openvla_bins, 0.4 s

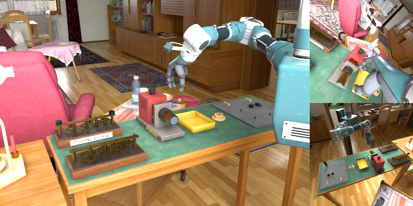R 83 -62 1180, 1 95 33, -45 -29 85, 52, tips 15 14 124, 24 80 126, 6 81 126, -10 40 66, -22 39 60. Base. Camera 553, -1 -94 -34

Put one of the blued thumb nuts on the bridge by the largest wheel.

185 112 169 128 127 128 137 128 128 128 128 128 128 128 128 128 128 128 128 128 128 128 128 128 128
